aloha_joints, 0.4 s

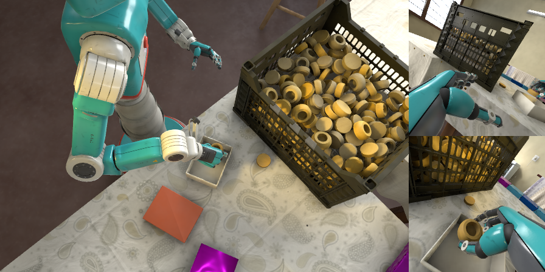R joints -22 31 5 130 23 -56 46, 279 -187 69, 17 38 -91, 93 -36 2, 23, tips 11 7 82, 11 49 83, 4 30 42, -6 28 37, -14 27 34. L joints -15 39 -34 90 6 41 94, 228 80 49, 17 -98 -7, -98 -16 -14, 63, tips 10 8 81, 14 -69 82, 3 -70 83, -8 -70 80, -19 -69 68. Torso joints 341. Camera 265 -454 929, -3 33 -94, 100 8 0
[-0.256, 0.684, -0.587, 1.569, 0.107, 0.711, 1.649, 1.00, 0.010, 0.008, 0.081, 0.014, -0.069, 0.082, 0.003, -0.070, 0.083, -0.008, -0.070, 0.080, -0.019, -0.069, 0.068, -0.379, 0.535, 0.093, 2.268, 0.403, -0.980, 0.811, 0.36, 0.011, 0.007, 0.082, 0.011, 0.049, 0.083, 0.004, 0.030, 0.042, -0.006, 0.028, 0.037, -0.014, 0.027, 0.034, 0.341]

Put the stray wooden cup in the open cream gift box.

[-0.255, 0.684, -0.588, 1.568, 0.107, 0.710, 1.649, 1.00, 0.010, 0.008, 0.081, 0.014, -0.069, 0.082, 0.003, -0.070, 0.083, -0.008, -0.070, 0.080, -0.019, -0.069, 0.068, -0.432, 0.541, 0.079, 2.311, 0.405, -0.959, 0.788, 0.13, 0.013, 0.016, 0.081, 0.011, 0.040, 0.081, 0.004, 0.030, 0.042, -0.006, 0.028, 0.037, -0.014, 0.027, 0.034, 0.341]
